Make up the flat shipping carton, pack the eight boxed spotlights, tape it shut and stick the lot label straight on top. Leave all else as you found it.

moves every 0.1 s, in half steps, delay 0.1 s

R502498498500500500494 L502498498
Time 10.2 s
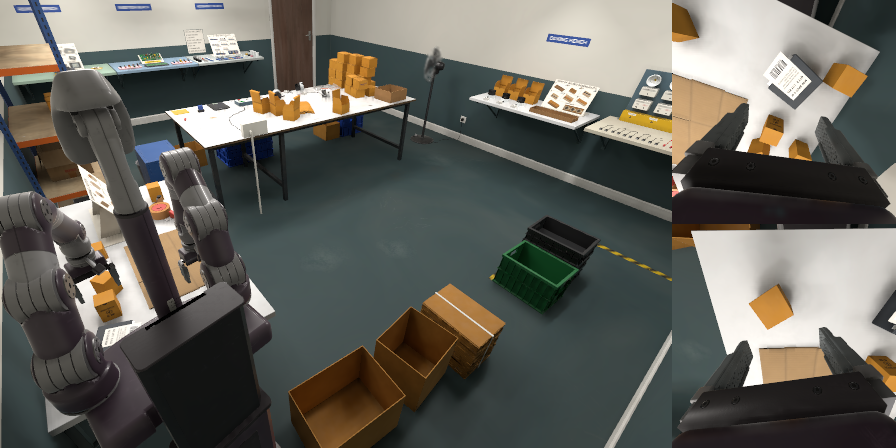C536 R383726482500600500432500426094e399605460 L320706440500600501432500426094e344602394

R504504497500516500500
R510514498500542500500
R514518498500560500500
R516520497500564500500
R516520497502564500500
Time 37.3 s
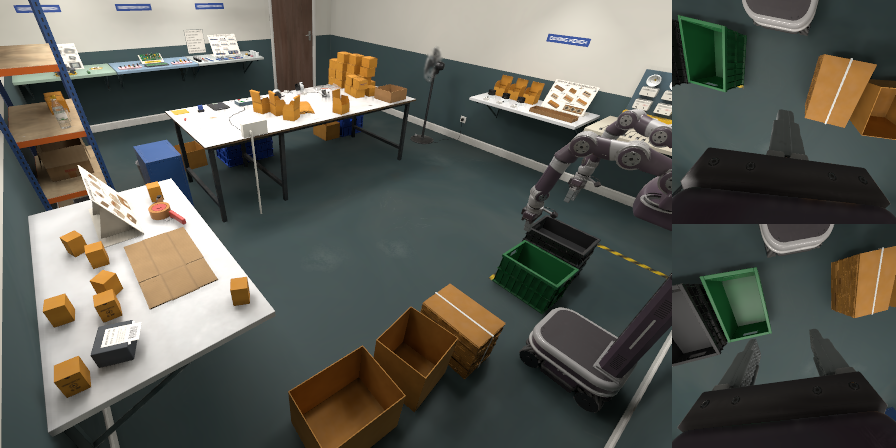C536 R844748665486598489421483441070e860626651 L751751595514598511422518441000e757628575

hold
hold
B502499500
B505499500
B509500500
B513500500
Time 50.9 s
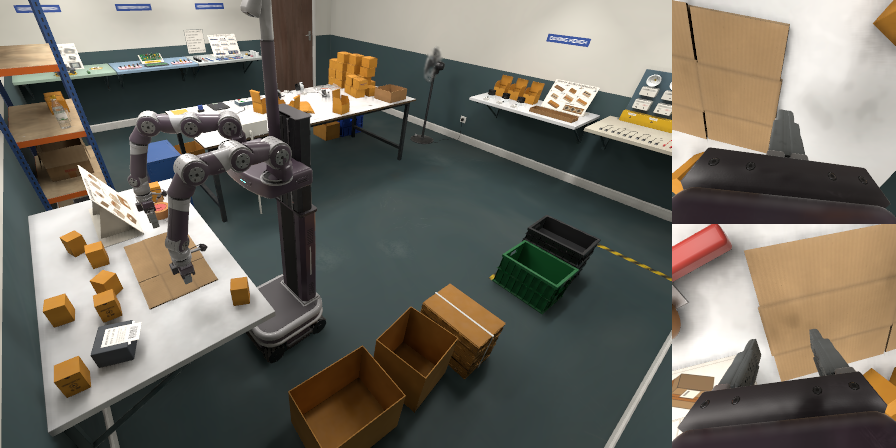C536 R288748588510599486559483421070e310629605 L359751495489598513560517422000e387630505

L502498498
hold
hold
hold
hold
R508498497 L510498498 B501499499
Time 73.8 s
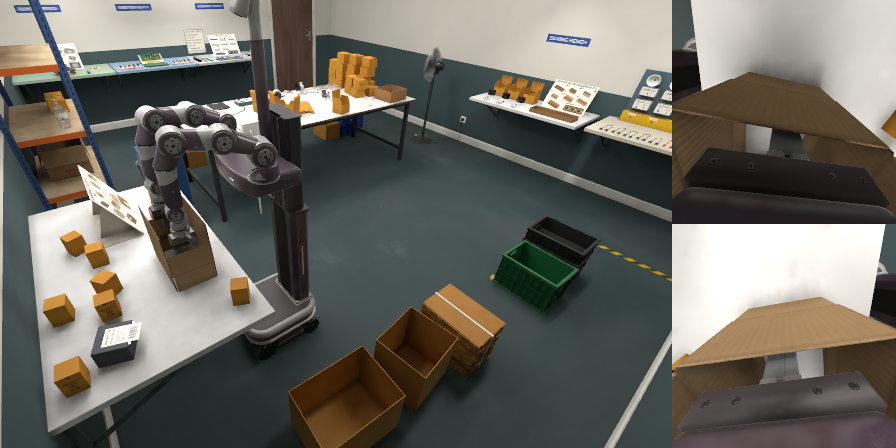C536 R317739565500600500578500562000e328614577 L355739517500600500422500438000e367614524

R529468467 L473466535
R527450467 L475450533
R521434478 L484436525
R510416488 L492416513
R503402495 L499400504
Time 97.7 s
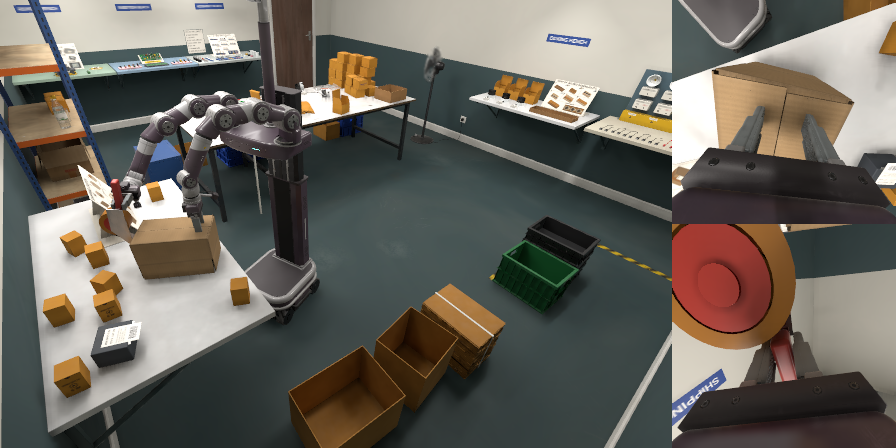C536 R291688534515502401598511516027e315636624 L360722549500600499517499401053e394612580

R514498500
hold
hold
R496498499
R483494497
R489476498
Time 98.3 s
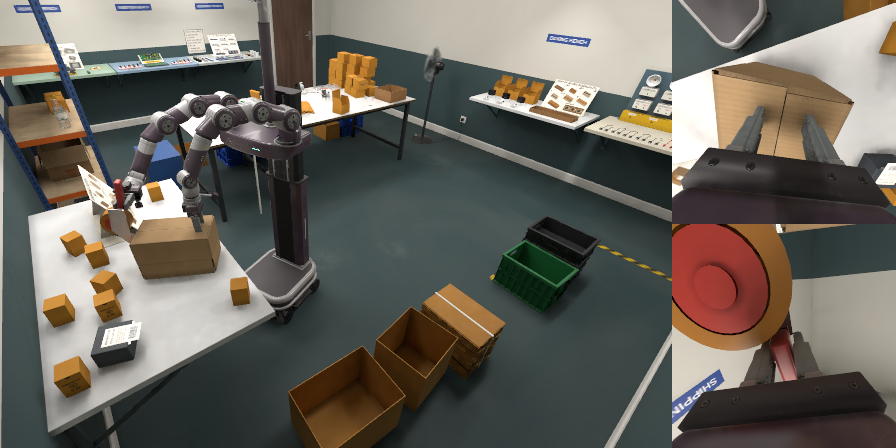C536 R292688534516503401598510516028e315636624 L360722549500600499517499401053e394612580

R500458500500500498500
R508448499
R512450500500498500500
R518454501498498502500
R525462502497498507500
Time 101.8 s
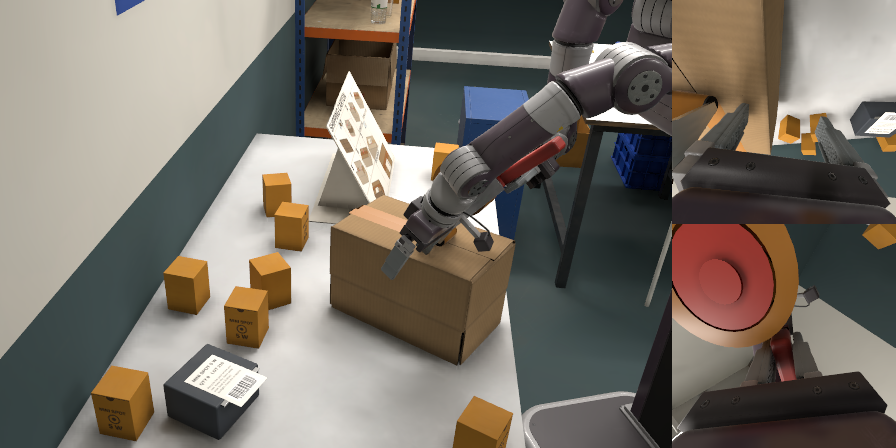C530 R572626499439501421558569456027e614558549 L533666499469590529433501425094e609578490

R569522452507498505500
R568522454505498506500
R568522454505498506500
R568520454505498503500
R561512460500500500500
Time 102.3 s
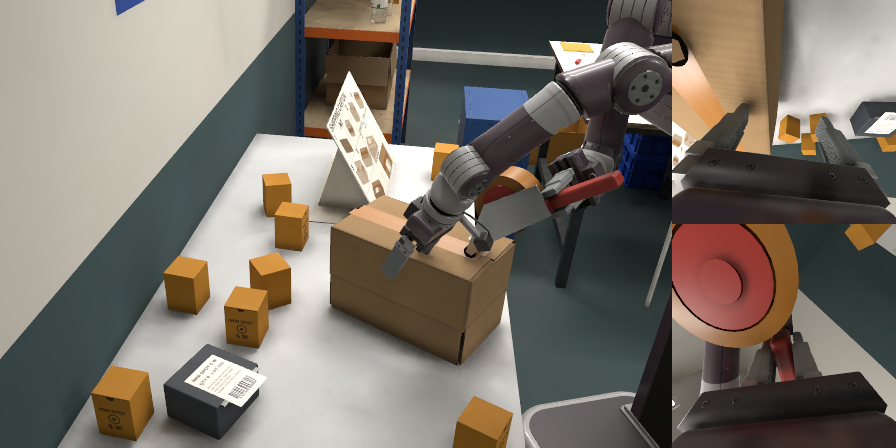C530 R590630486439501421549579463026e629562535 L533666499469590529433501425094e609578490

R553510466
R534514479499498497500
R514522493502498501500
R506522499504498508500
R504522501506500509500
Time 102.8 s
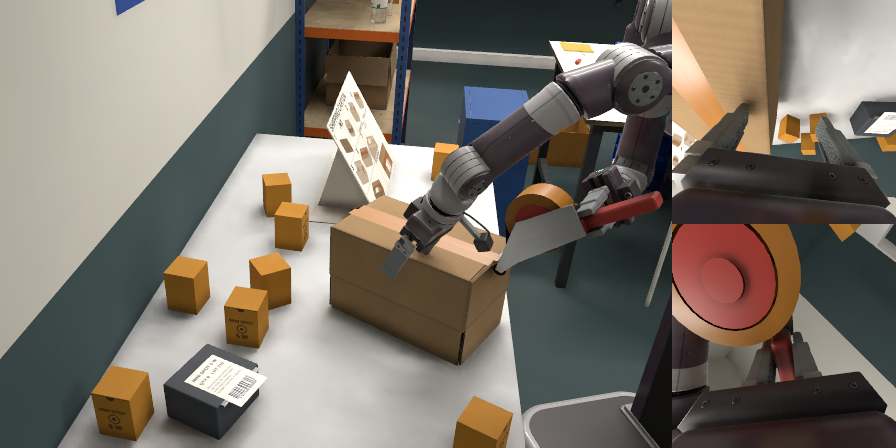C530 R601635478439501421548580464026e639566529 L532666499469590530433501425094e609578490

R499524504508500510500
R494526508508500510500
R490530510506500509500
R493536510506502509500
R497540508507502507500
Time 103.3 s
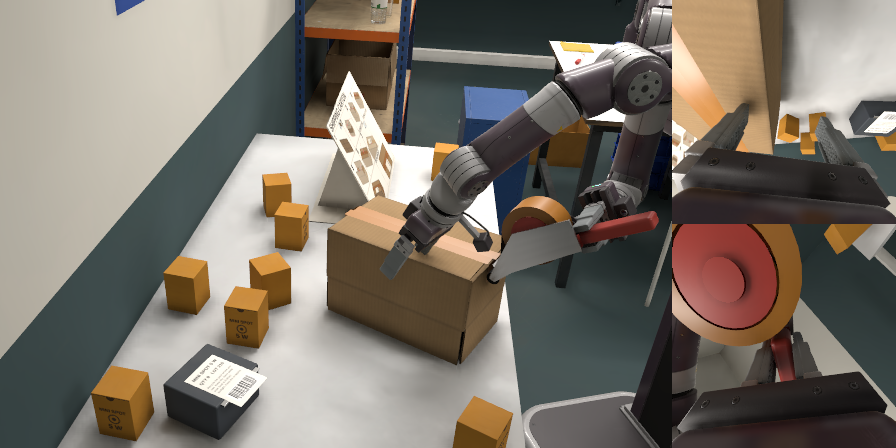C530 R600642478439501420544584468026e638574529 L532666499468590529434501425094e609578490

R498538506507502507500
R497524508
hold
hold
hold
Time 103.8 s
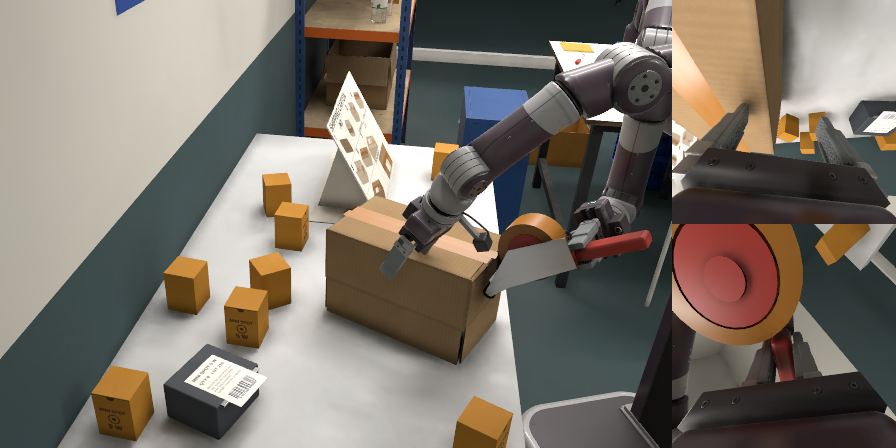C530 R600650479439501421543585468026e638581529 L532666499468590529434501425094e609578490

R474472521492500490500
R455450534480500472500
R459454532481502475500
R469470525489502485500
R476478517491502492500
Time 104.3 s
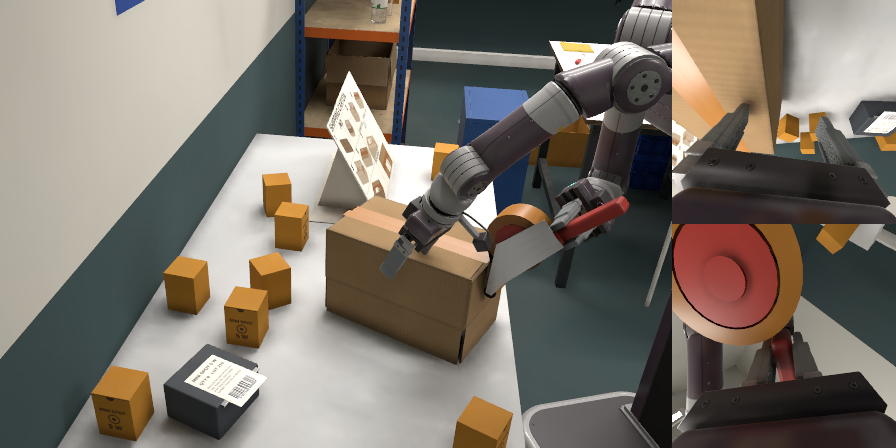C530 R593642484439502420558570458026e631574532 L532666499468590529434501425094e609578490

R479480517493502493500
R479482517493500493500
R480480515493500493500 L505508503
R489476509491502492500 L505496503
R502468501491502492500 L510482500496500499500
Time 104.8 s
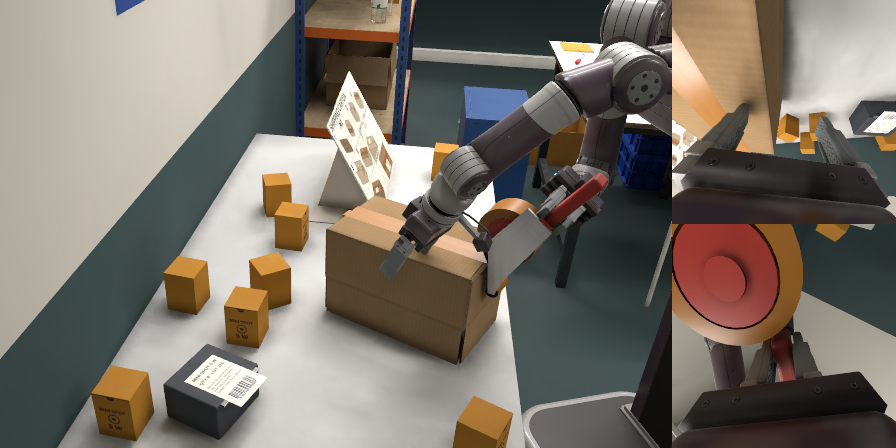C530 R588638488440502420567557451026e626569536 L532666499468590529434501425094e609578490

R521466487495500494500 L527464485490498493500
R532470481 L550454466486496485500
R530476484 L568460450483494479500
R521480487502500504500 L581470439479494474500
R514482490 L584476434477492470500
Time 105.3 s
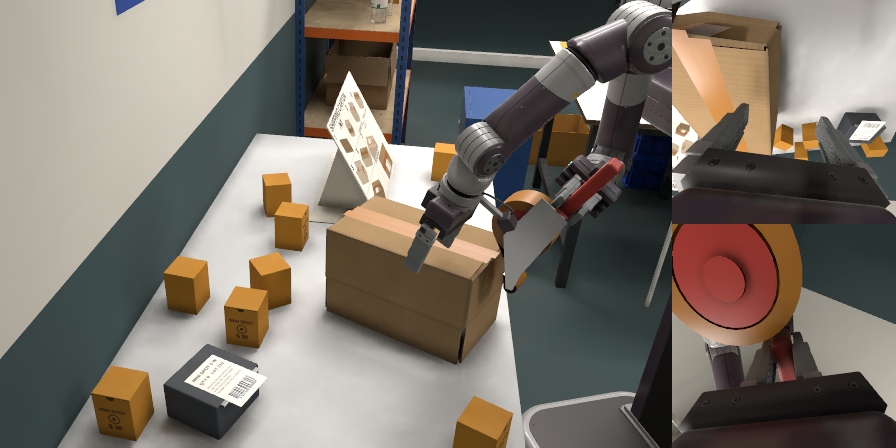C530 R593631484439502421568552449026e631562534 L543658490478596518437500422094e610563489

R513484492501498506500 L578478439479492471500
L549486463486496481500
R504494501501500503500 L520494489493498493500
hold
L503498502
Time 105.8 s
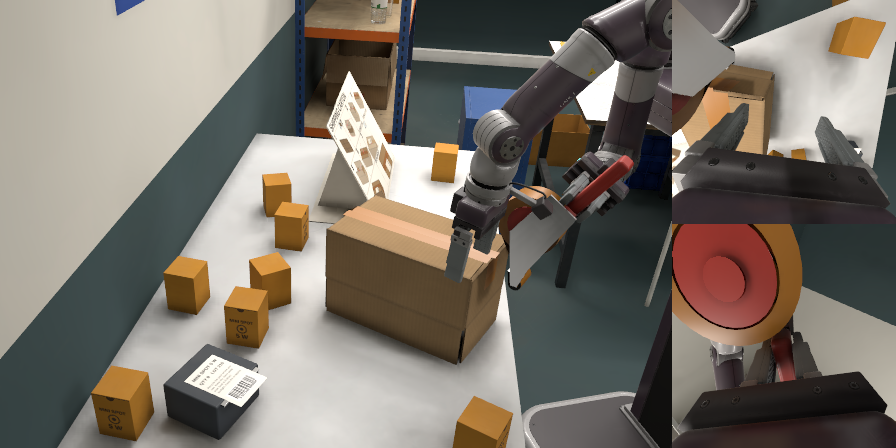C530 R595629482439502420567554450026e634560533 L556655479492600506441500420094e613553487

hold
hold
R501498503 L502498504
L503496507
hold
L502498504
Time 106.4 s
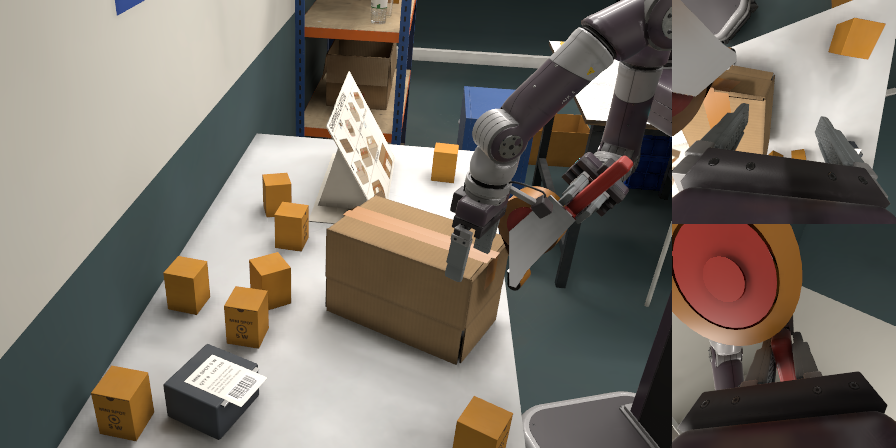C530 R595629482440502420567554450026e634560533 L556654480492600505441500420094e613553487

hold
hold
R475454534520508506500
R448414569538514509500
R442404591548514508500
R445418603550514508500
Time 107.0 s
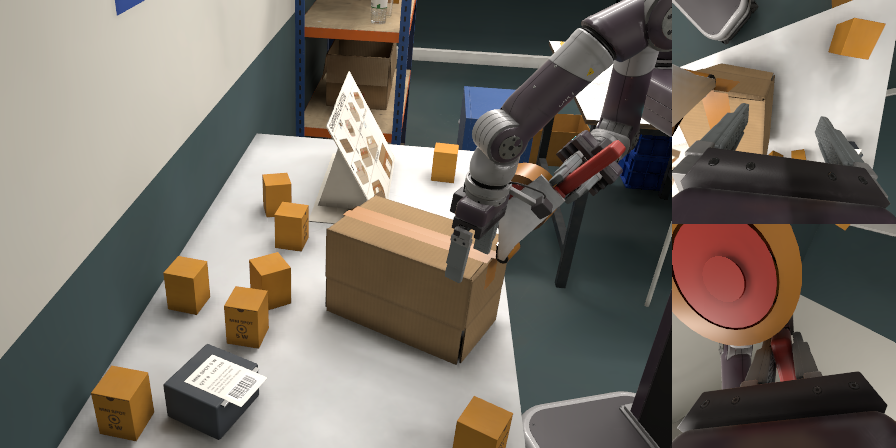C530 R589620489435512425564563455026e632546539 L556655479493600506441500420094e613553487

R451450612557510505500e498386588 Le498506499
R458490619565506501500
R466540617564504498500
R473580615562502494500
R477600608554500491500
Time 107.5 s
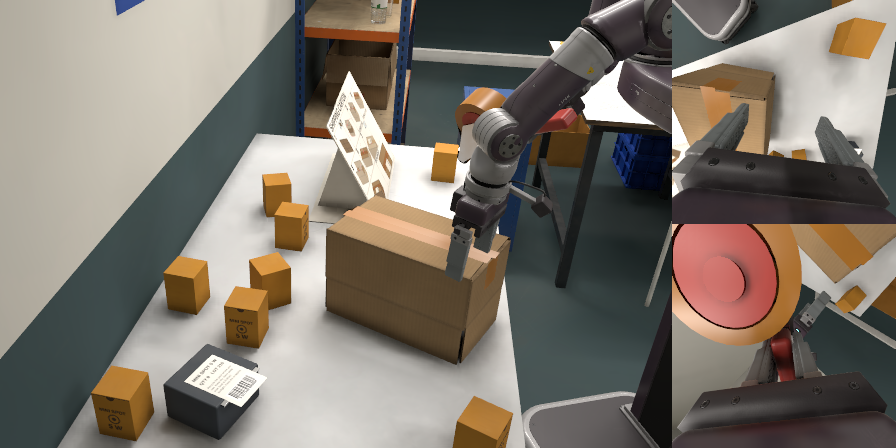C530 R577614519430547446560579490026e630520561 L556655480493600505441500420094e613553487

R481608606549498488500
R484608605545500487500
R485606611542502485500
R484594615537504484500
R485586621534506482500
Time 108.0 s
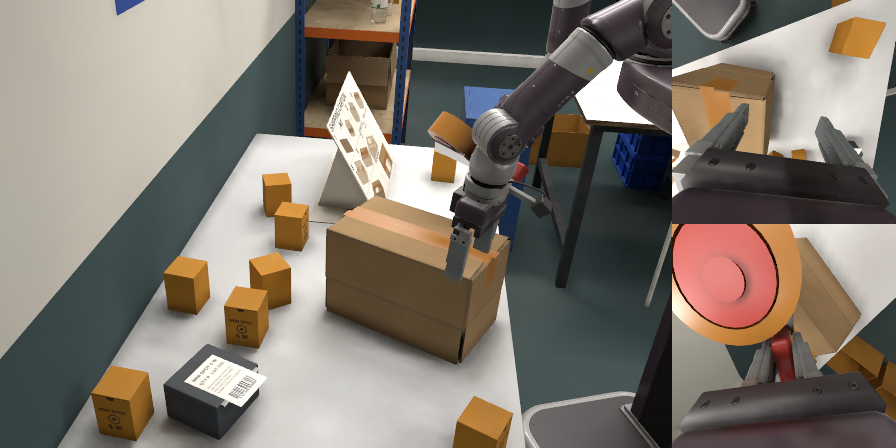C530 R571643547439573470570568524026e614532567 L556655480492600505441500420094e613553487

R487580629531508480500
R489574630527508478500
R498576624524510473500
R507584618518514466500
R517596606512520457500
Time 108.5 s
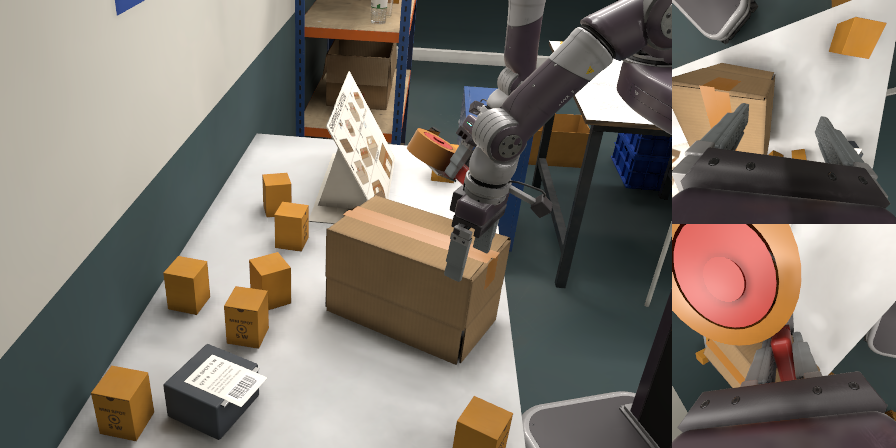C530 R568666580457590492584543534026e600545585 L556655480492600505441500420094e613553487

R528604594508524452500
R537604591505524457500
R541596593501522467500
R537582605499520480500
R528570611498516492500
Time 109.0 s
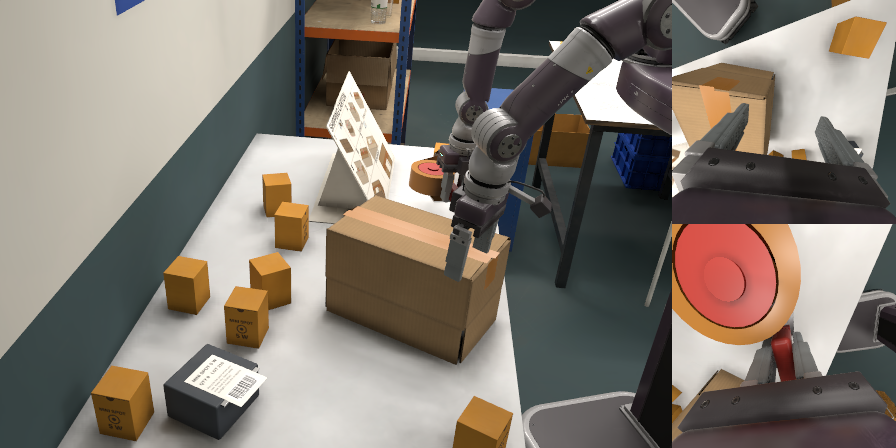C530 R574694606495600501599505516026e592569603 L555655480492600505441500420094e613553487

R519568576
R511564527504502501500
R506552502
R504538498503500499532
R503520499
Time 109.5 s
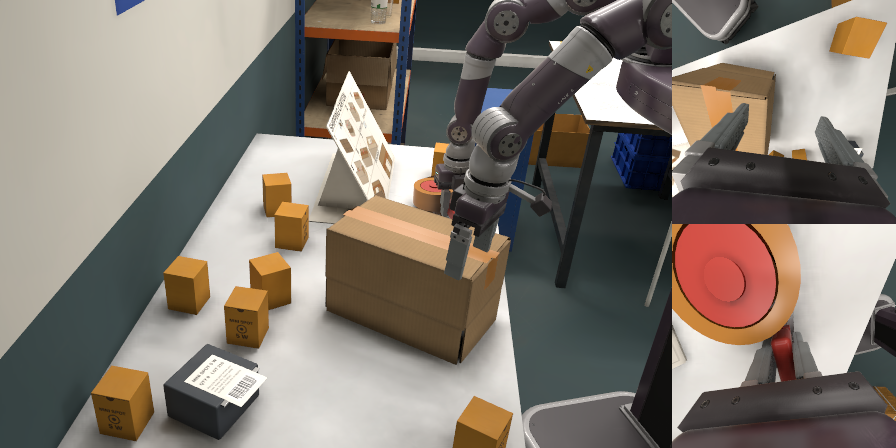C530 R578713621500600499600500509026e595588615 L556655481492600505441500420094e613553487

hold
hold
hold
R503498499
R503492499
